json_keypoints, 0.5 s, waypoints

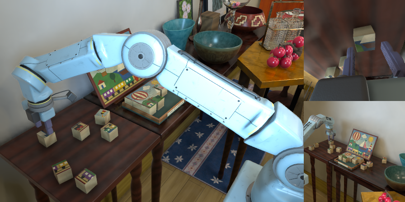R 710 196 63, -1 0 -100, 100 -1 -1, 48. Base. Camera 104 513 595, 47 -68 -57, -82 -58 1
{"arm": {"points": [710.3, 196.3, 182.5, 675.4, 196.4, 62.7, 743.9, 195.7, 62.3]}, "base": [0.0, 0.0, 0.000]}

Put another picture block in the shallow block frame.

{"arm": {"points": [711.5, 196.4, 154.3, 676.6, 196.5, 34.5, 745.1, 195.8, 34.1]}, "base": [0.1, 0.0, 0.000]}
